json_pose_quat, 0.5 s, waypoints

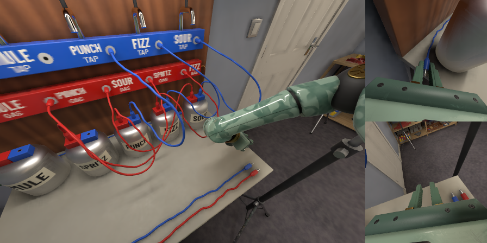R 495 -276 88, 25 -78 -58, -95 -31 0, 20. L 375 637 31, 65 -47 -60, -58 -81 0, 14. Base. Camera 184 -1 492, 72 -1 -69, -2 -100 0
{"right": {"position": [0.495, -0.276, 0.088], "rotation": [0.272, 0.718, -0.523, 0.371], "gripper": 0.020}, "left": {"position": [0.375, 0.637, 0.031], "rotation": [0.138, 0.850, -0.274, 0.428], "gripper": 0.014}, "base": [0.000, 0.000, 0.000]}

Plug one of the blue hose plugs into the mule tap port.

{"left": {"position": [0.348, 0.666, 0.050], "rotation": [0.062, 0.881, -0.119, 0.454], "gripper": 0.000}}
